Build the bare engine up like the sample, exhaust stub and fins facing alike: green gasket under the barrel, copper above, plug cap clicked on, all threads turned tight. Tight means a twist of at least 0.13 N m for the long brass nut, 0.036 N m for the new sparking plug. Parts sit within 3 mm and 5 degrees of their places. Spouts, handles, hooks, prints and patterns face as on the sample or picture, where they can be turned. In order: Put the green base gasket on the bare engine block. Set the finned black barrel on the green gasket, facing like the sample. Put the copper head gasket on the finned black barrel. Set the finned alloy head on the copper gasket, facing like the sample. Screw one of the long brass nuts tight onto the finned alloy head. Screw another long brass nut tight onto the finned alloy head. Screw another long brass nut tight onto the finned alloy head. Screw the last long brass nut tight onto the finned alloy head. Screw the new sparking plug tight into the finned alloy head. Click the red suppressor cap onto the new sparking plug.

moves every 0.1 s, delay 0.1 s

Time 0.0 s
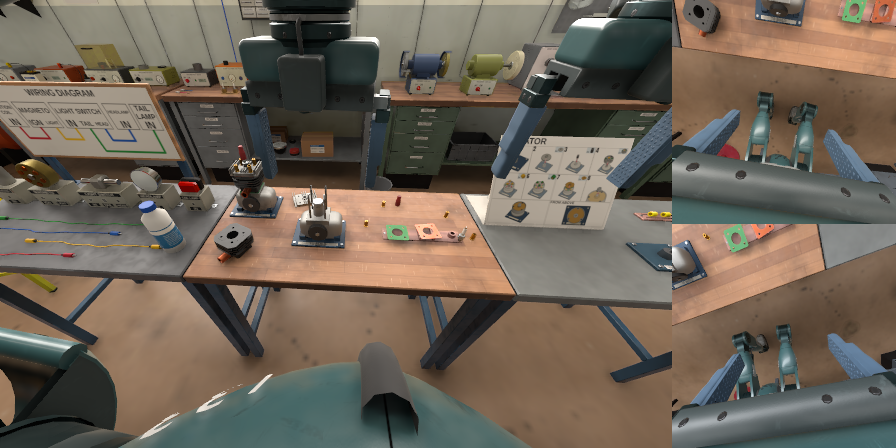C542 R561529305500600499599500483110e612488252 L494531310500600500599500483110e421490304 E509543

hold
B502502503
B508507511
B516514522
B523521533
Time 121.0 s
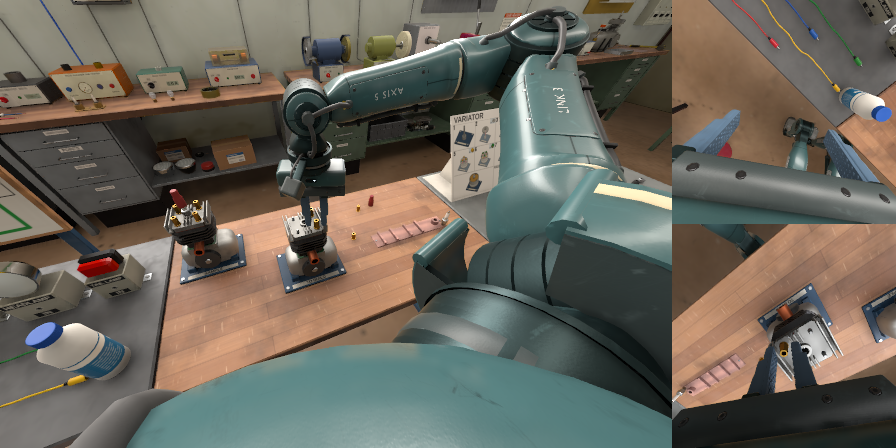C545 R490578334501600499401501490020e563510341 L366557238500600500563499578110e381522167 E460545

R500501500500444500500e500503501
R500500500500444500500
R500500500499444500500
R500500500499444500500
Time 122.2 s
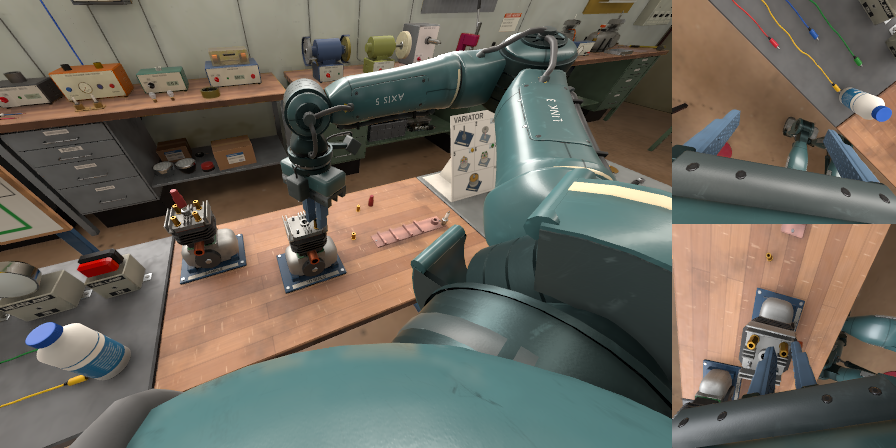C545 R490578334501600499581499442020e564514342 L366557238500600500563499578110e381522167 E460545

R500500500499444500500e500502501
R500500500500443500500
R500500500500444501500
R500500500500444500500
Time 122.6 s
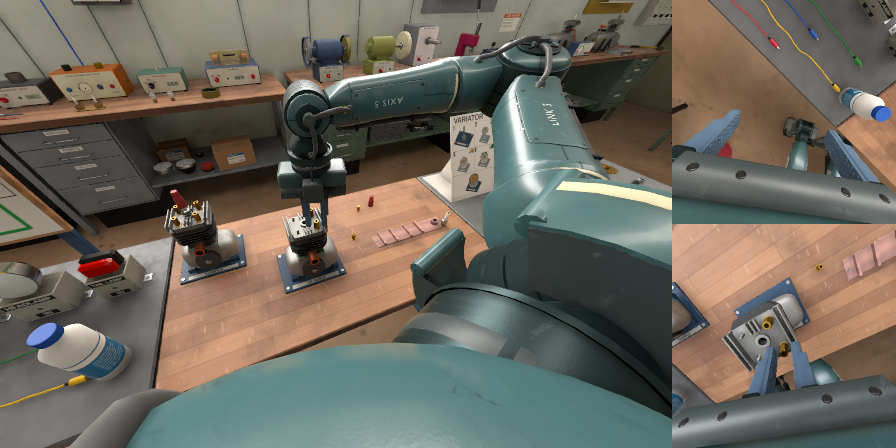C545 R490578334501600499598499519020e564516343 L366557238500600500563499578110e381522167 E460545

R500500500500444500500e500501500
R499500500500444500500
R500500500500444500500
R500500500500446500500e500502501
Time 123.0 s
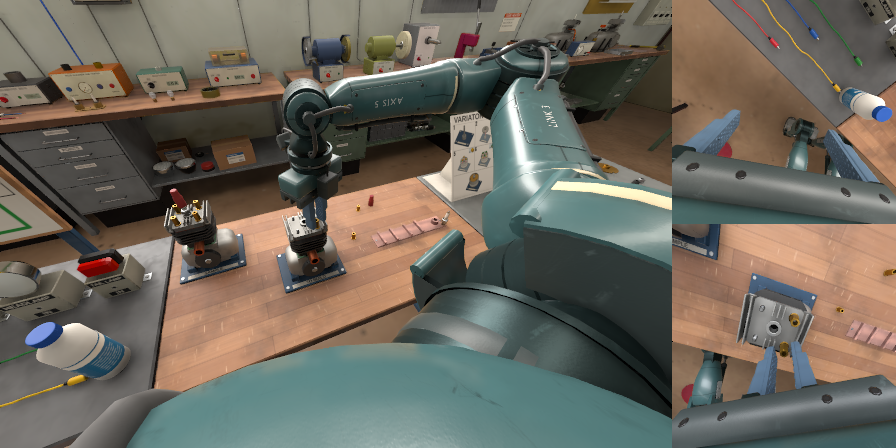C545 R490578334501600499555500584020e564517343 L366557238500600500563499578110e381522167 E460545

R501501500500455500500
R500500500499468500500
R500500500499482500500
hold
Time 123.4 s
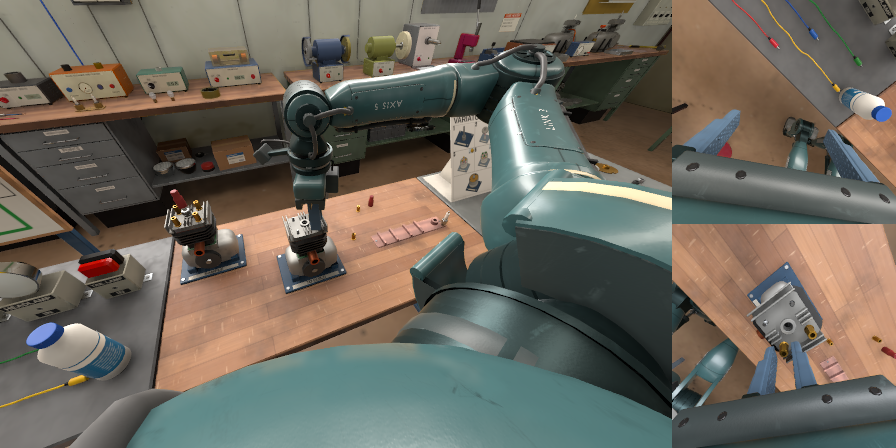C545 R490578334501600499500501600020e564519343 L366557238500600500563499578110e381522167 E460545

hold
R500500500500500500494
hold
R500500500500500500494
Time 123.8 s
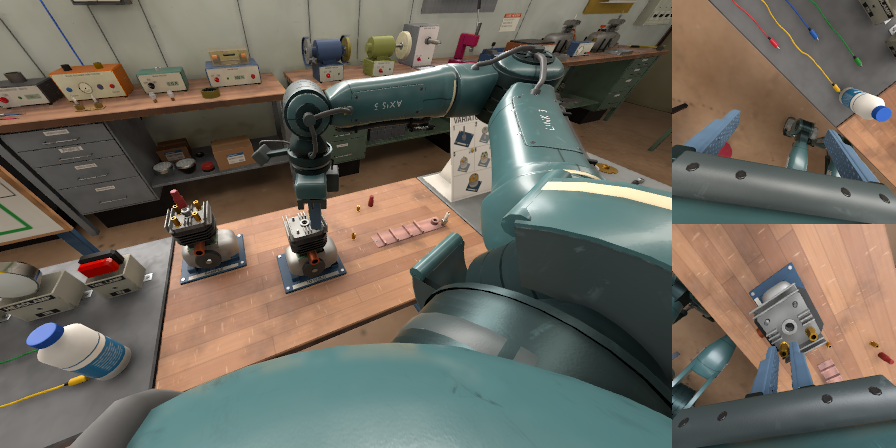C545 R490578334501600499497501600014e564519343 L366557238500600500563499578110e381522167 E460545

hold
R500500500500500500497
hold
R500500500500502500497
R500500500500512500500
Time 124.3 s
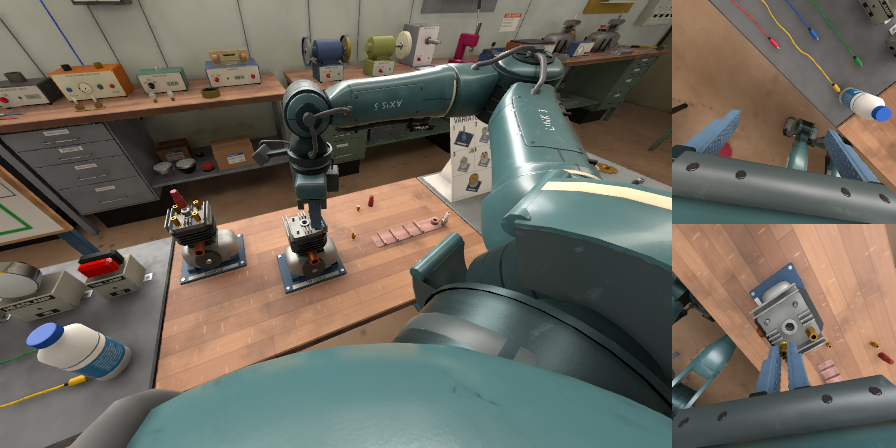C545 R490578334501600499497501600010e564519343 L366557238500600500563499578110e381522167 E460545

R500500500501524500500
R500500500501538500500e500496499
R500500500500549500500
R500500500500555500500
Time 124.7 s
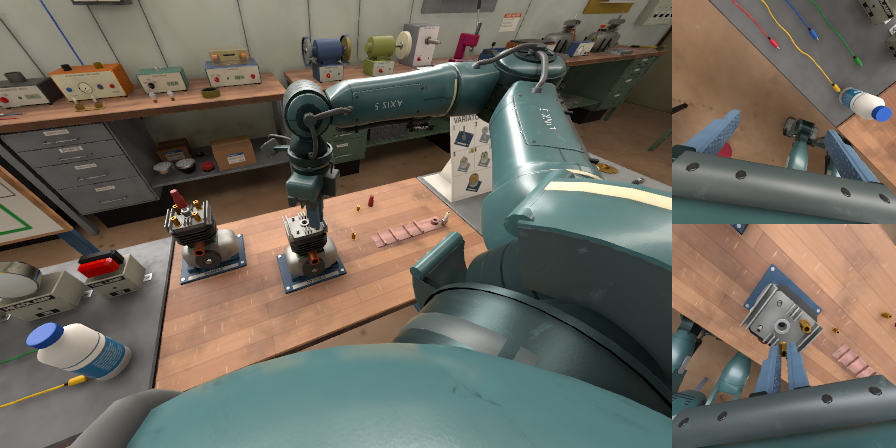C545 R490578334501600499538500593010e564518343 L366557238500600500563499578110e381522167 E460545

R500500500500555500500e500496499
R500500500500555500500
R500500500500556499500
R500500500500556499500e499497500
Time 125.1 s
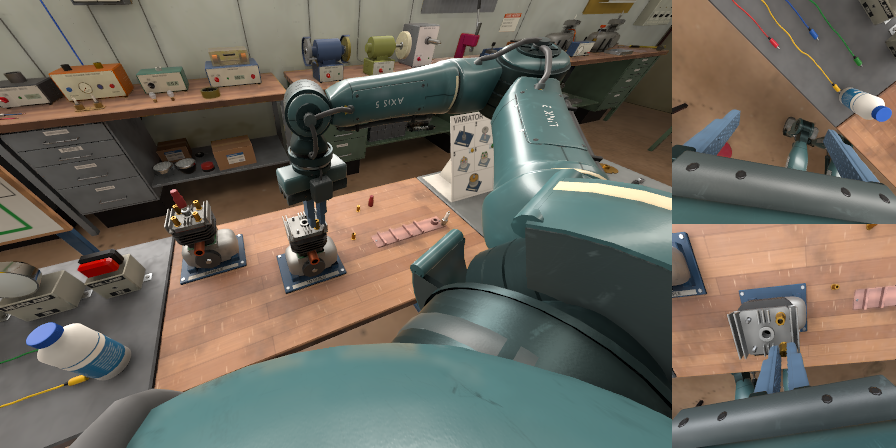C545 R490578334501600499593500538010e564517343 L366557238500600500563499578110e381522167 E460545

R500500500500556500500
R500500500500556500500e500496499
R500500500500556500500
R500500500500556499500e499495499
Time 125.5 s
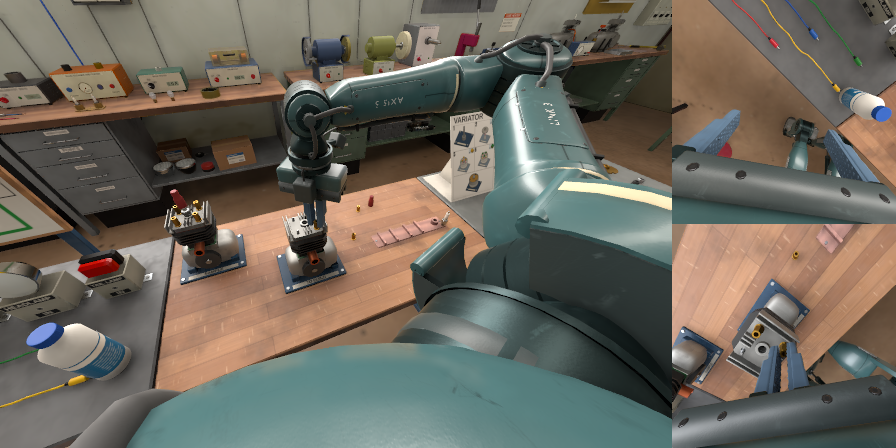C545 R490578334501600499591499459010e564516342 L366557238500600500563499578110e381522167 E460545

R500500500500556499500
R500500500500556499500
R500500500500556500500e500494498
R500500500501556500500
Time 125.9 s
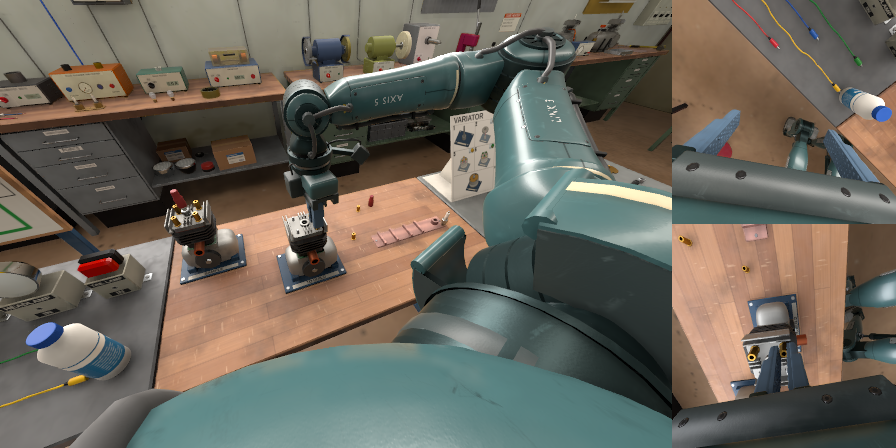C545 R490578334501600499534498406010e564515342 L366557238500600500563499578110e381522167 E460545

R500500500501556500500
R500500500500556500500
R500500500500556500500e499496499
R500500500500556499497
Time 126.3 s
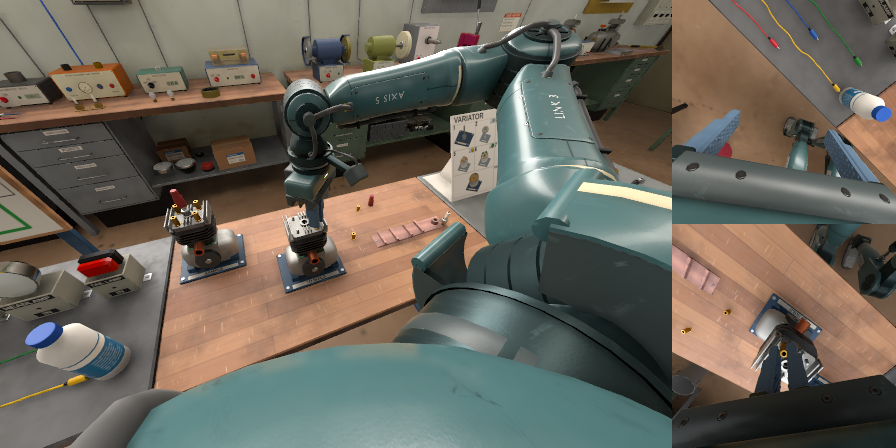C545 R490578334501600499456499410010e564513342 L366557238500600500563499578110e381522167 E460545

R500500500500557499500
R500500500500556500500e500496499
R500500500500556500500
R500500500500556500500e499493498
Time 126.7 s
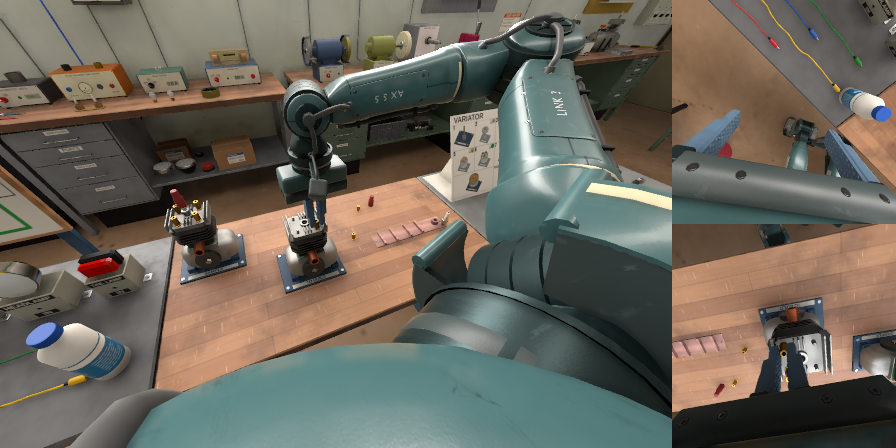C545 R490578334501600499405500469009e563511341 L366557238500600500563499578110e381522167 E460545

R500500500500556499500
R500500500500556499500
R500500500500556499500
R500500500501557500500e499492497
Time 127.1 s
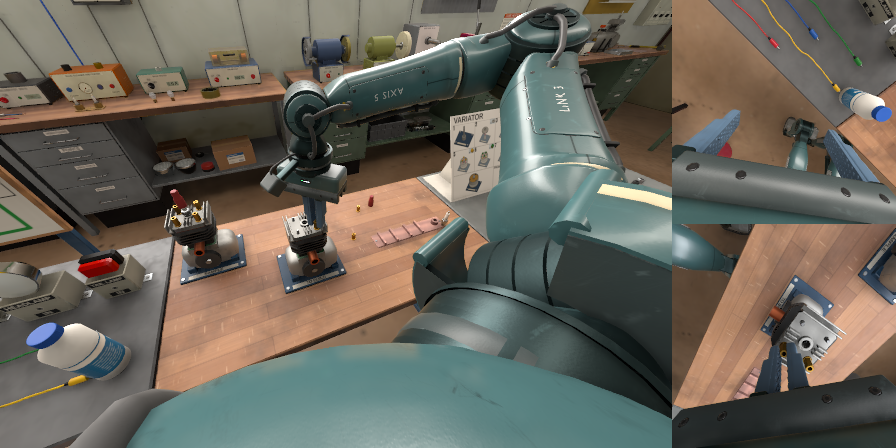C545 R490579334501600499412501548009e563509341 L366557238500600500563499578110e381522167 E460545

R500500500501554500500
R500500500500545500500
R500500500499533500500
R500500500500518499500
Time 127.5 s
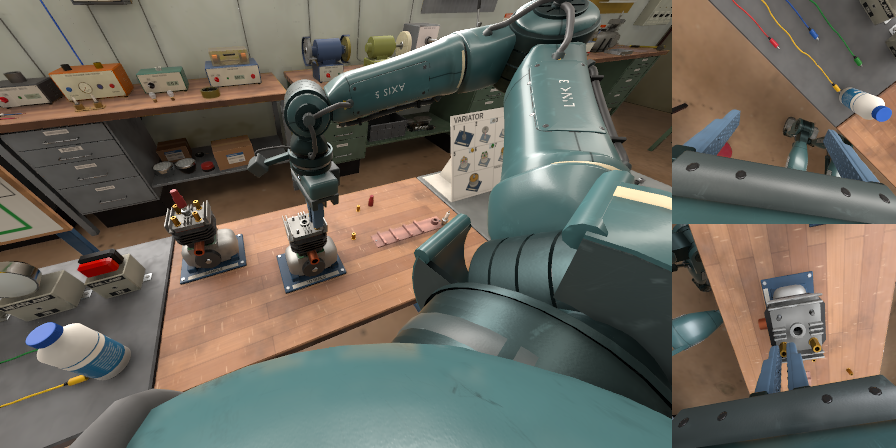C545 R490578334501600499464501593009e563507340 L366557238500600500563499578110e381522167 E460545

hold
R500500500500501500500
hold
R500500500500499500511
R500500500500498500500
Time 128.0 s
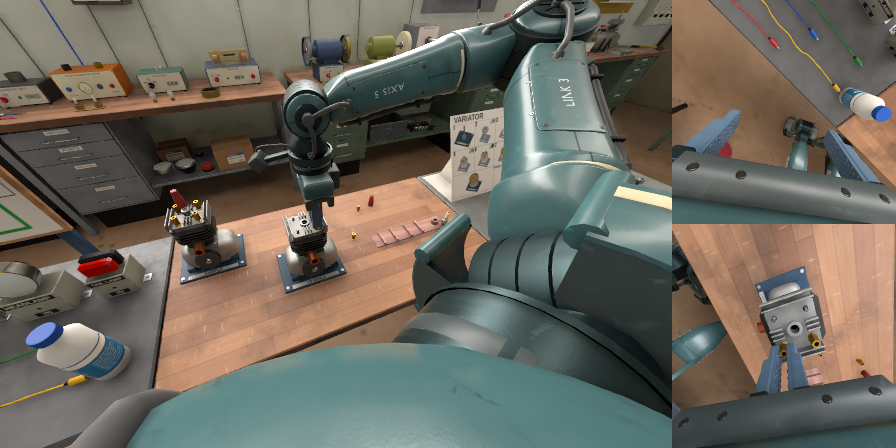C545 R490578334501600499474501596009e563506340 L366557238500600500563499578110e381522167 E460545

R500500500500495500500
R500500500500486500500
R500500500500475500500
R500500500499462500500e501502501
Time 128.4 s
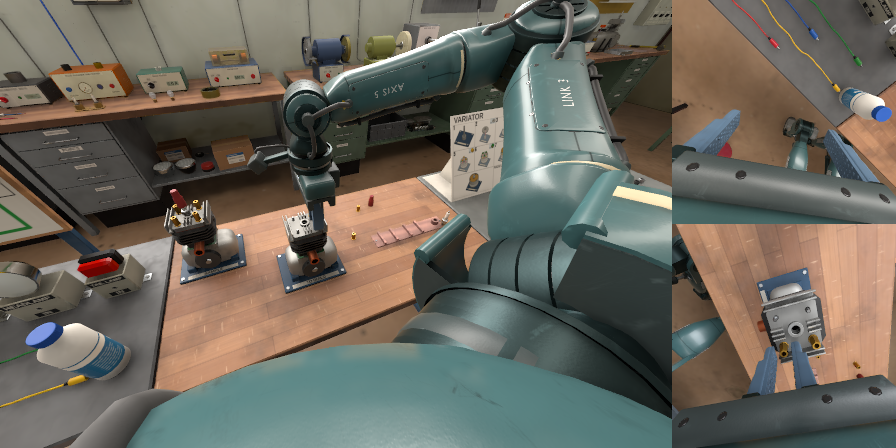C545 R490578334501600499465501594020e563507340 L366557238500600500563499578110e381522167 E460545

R500500500499451500500
R500500500500446500500
R500500500500445501500
R500500500500445501500e501505501
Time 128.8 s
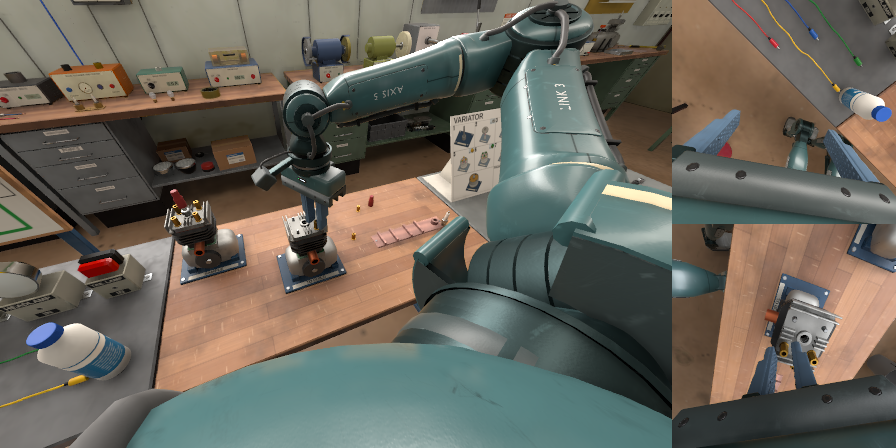C545 R490578334501600499415502553020e563509341 L366557238500600500563499578110e381522167 E460545

R500500500500444500500
R500500500500444500500e500503501
R500501500500444500500
R500500500500444501500
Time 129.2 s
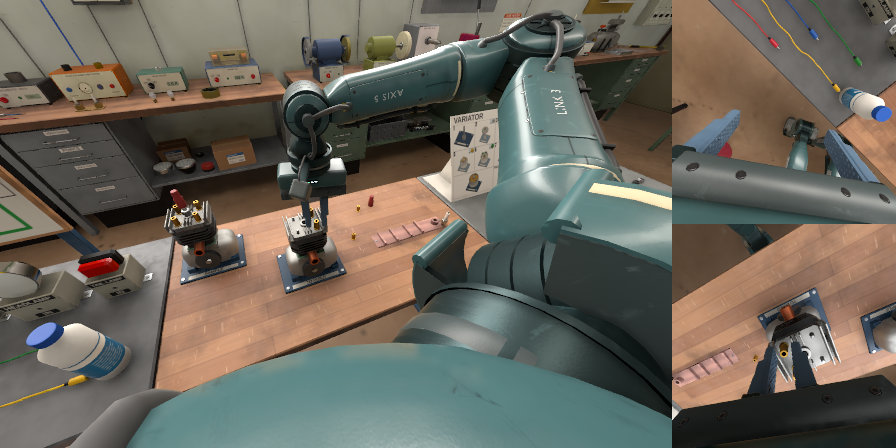C545 R490578334501600499403501477020e563511341 L366557238500600500563499578110e381522167 E460545

R500500500500444500500e501504501
R500500500500445500500
R500500500500445500500e500501500
R500500500499444500500
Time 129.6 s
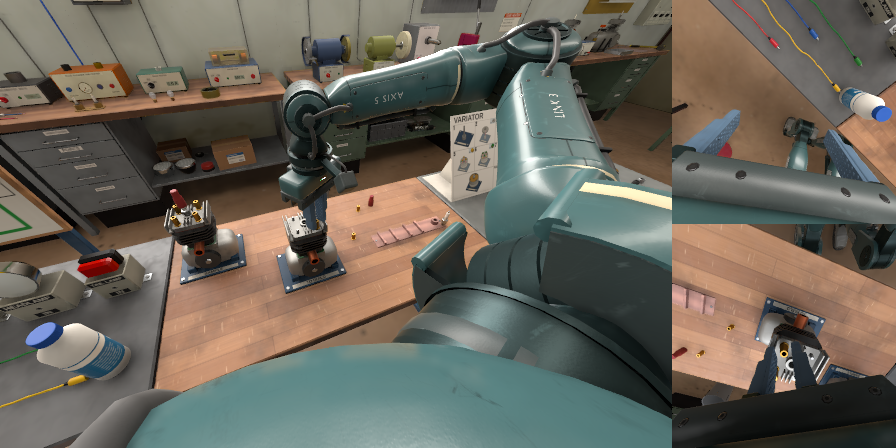C545 R490578334501600499449500414020e563512342 L366557238500600500563499578110e381522167 E460545

R500500500499443500500
R500500500500444501500e501502500
R500500500500445501500
R500500500500445500500
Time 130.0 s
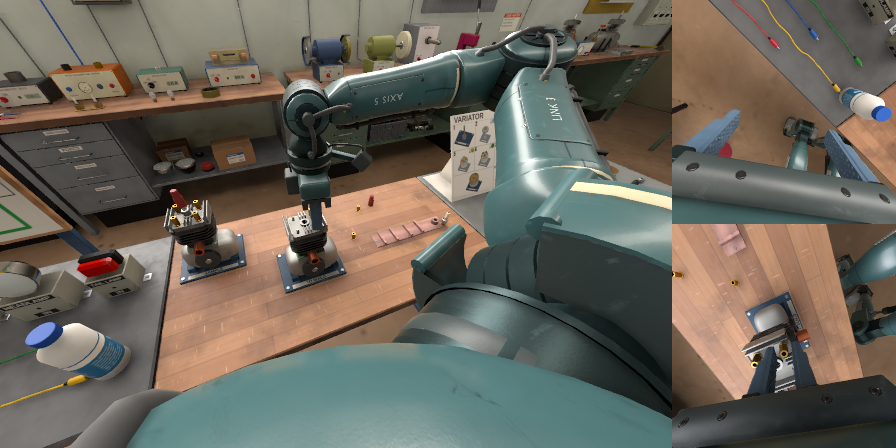C545 R490578334501600499527499404020e564514342 L366557238500600500563499578110e381522167 E460545

R500500500500445500500
R500500500500444500500
R500500500500444500500e500503501
R500500500499444500500
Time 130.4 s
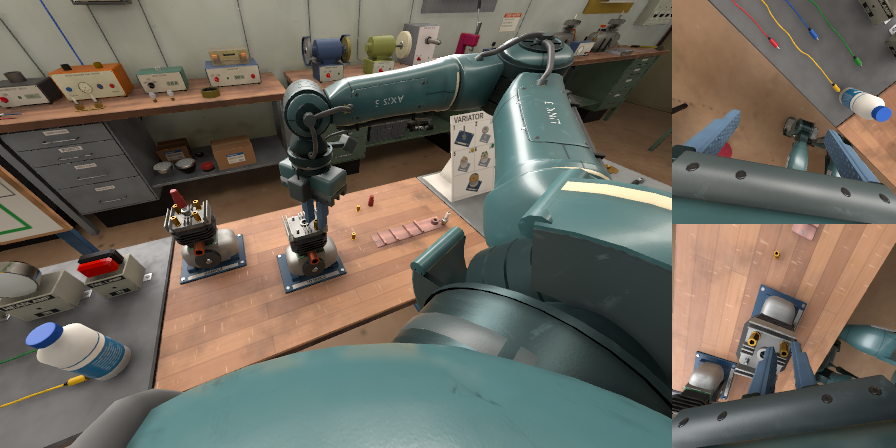C545 R490578334501600499588499452020e564516342 L366557238500600500563499578110e381522167 E460545

R500500500499445500500e500500500
R500500500500445500500
R500500500500445501500
R500500500500444501500
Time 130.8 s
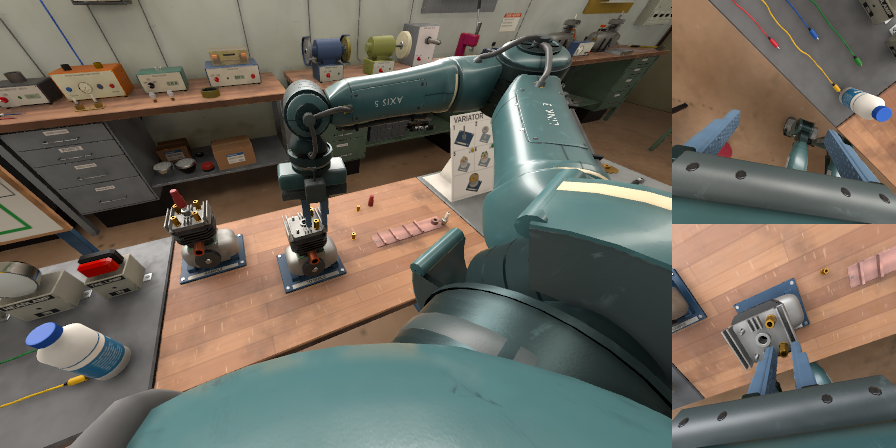C545 R490578334501600499596499529020e564516343 L366557238500600500563499578110e381522167 E460545

R500501500500444500500e500502501
R500500500500445500500
R500500500500446500500
R500500500500455500500e500501500
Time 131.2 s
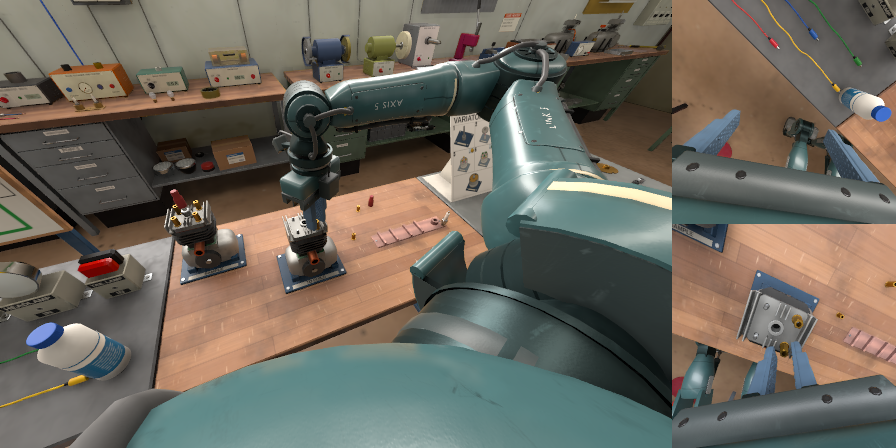C545 R490579334501600499546500589020e564518343 L366557238500600500563499578110e381522167 E460545

R500500500500467500494
R500500500500482500500
R500500500500494500495
hold
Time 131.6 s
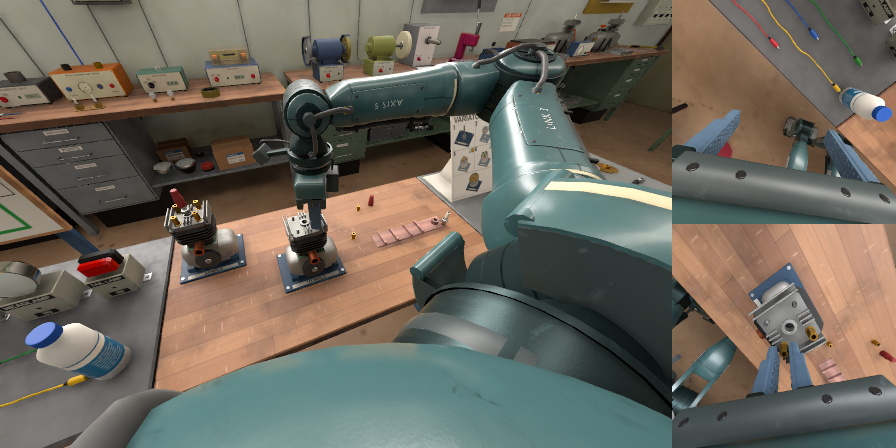C545 R490578334501600499498501600014e564518343 L366556238500600500563499578110e381522167 E460545

R500500500500500500497
hold
R500500500500502500497
R500500500500514500500
R500500500500528500500
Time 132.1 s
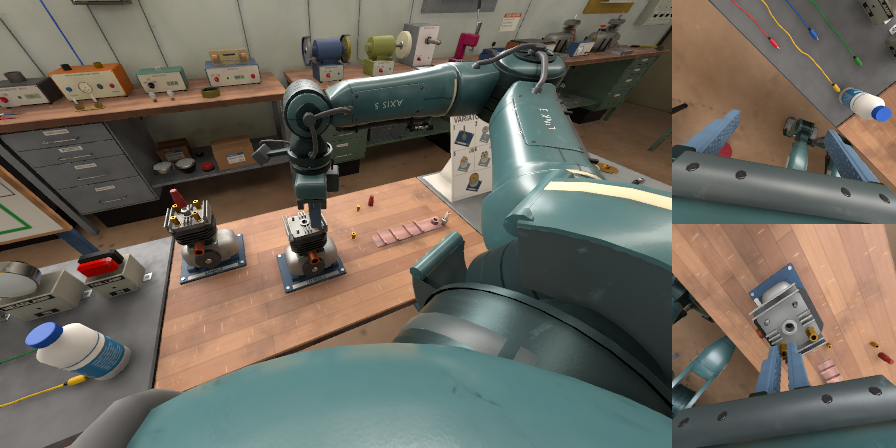C545 R490578334501600499498501600010e564518343 L366556238500600500563499578110e381522167 E460545

R500500500500543500500e500495499
R500500500500553500500
R500500500500557499500
R500500500500558499500
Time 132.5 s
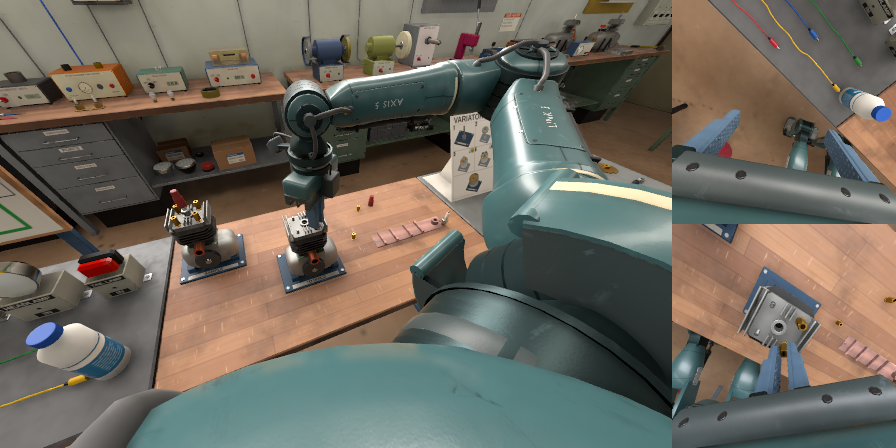C545 R490578334501600499552500586010e564517343 L366557238500600500563499578110e381522167 E460545

R500500500500558500500e500496499
R500500500500558500500
R500500500500558500500
R500500500500559499500e499495499
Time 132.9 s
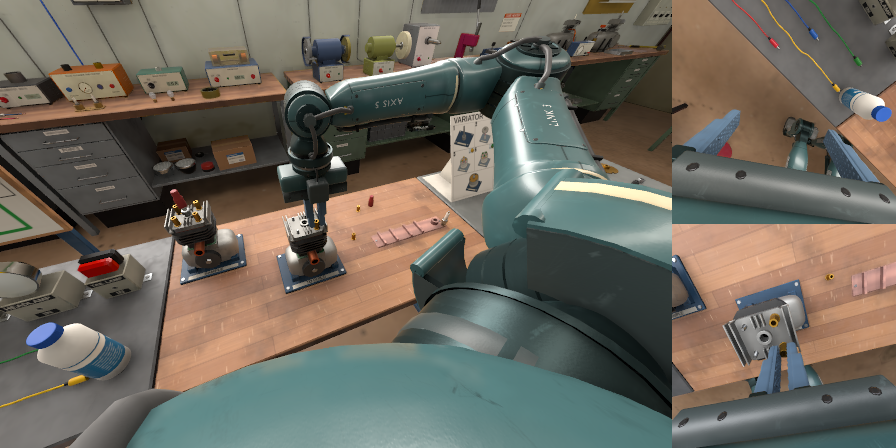C545 R490579334501600499598500520010e564517343 L366557238500600500563499578110e381522167 E460545

R500500500500559499497
R500500500500558499500
R500500500500557500500
R500500500500558499500e499495499
